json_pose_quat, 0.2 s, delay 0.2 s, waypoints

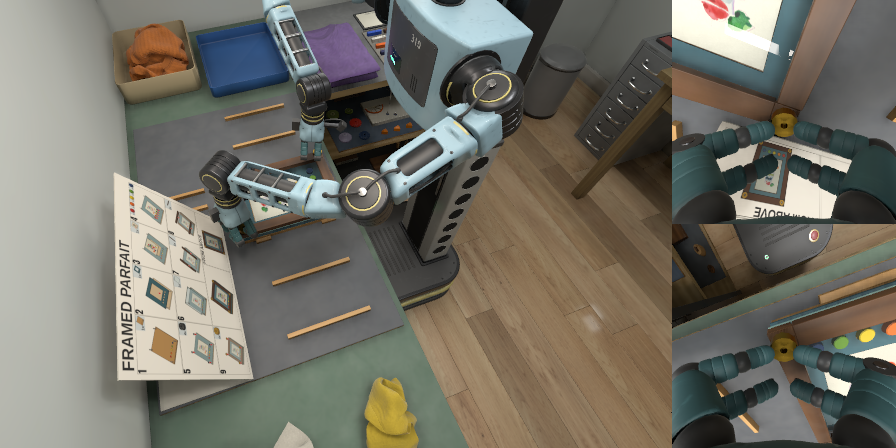R 328 -96 837, 9 -3 -100, 33 94 0, 15, tips 19 -16 108, 19 16 108, -19 13 107, -19 -13 107. L 583 101 837, 9 3 -100, -34 94 0, 15, tips 19 16 108, 19 -16 108, -19 -13 107, -19 11 107. Base. Camera 510 643 1636, -18 -51 -84, -94 34 -1
{"right": {"position": [0.328, -0.096, 0.837], "rotation": [0.046, 0.167, 0.985, -0.009], "gripper": 0.015, "thumb": [0.019, -0.016, 0.108], "index": [0.019, 0.016, 0.108], "middle": [-0.019, 0.013, 0.107], "ring": [-0.019, -0.013, 0.107]}, "left": {"position": [0.583, 0.101, 0.837], "rotation": [0.044, -0.171, 0.984, 0.006], "gripper": 0.015, "thumb": [0.019, 0.016, 0.108], "index": [0.019, -0.016, 0.108], "middle": [-0.019, -0.013, 0.107], "ring": [-0.019, 0.011, 0.107]}, "base": [0.000, 0.000, 0.000]}

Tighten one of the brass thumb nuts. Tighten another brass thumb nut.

{"right": {"position": [0.323, -0.104, 0.835], "rotation": [0.041, 0.408, 0.912, -0.021], "gripper": 0.000, "thumb": [0.019, -0.014, 0.108], "index": [0.019, 0.013, 0.107]}, "left": {"position": [0.584, 0.091, 0.836], "rotation": [0.045, 0.080, 0.996, -0.007], "gripper": 0.000, "thumb": [0.019, 0.013, 0.107], "index": [0.019, -0.011, 0.106], "middle": [-0.019, -0.011, 0.106], "ring": [-0.019, 0.010, 0.106]}}
